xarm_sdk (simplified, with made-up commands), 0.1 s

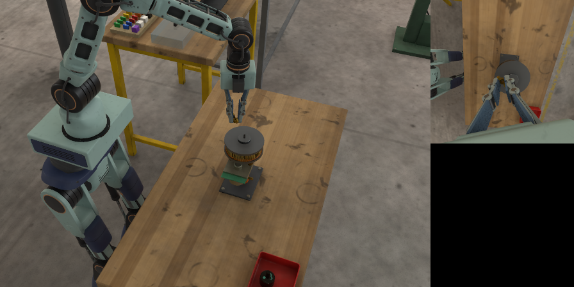R 474 146 273, 0 0 -100, 92 38 0, 13. Base. Camera 788 -823 1185, -26 65 -71, 93 37 0
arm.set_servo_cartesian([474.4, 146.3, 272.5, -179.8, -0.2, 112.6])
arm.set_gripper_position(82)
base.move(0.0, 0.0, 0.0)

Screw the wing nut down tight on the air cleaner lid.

arm.set_servo_cartesian([505.5, 135.8, 265.4, -179.7, -0.2, 119.6])
arm.set_gripper_position(47)
base.move(0.0, 0.1, 0.0)
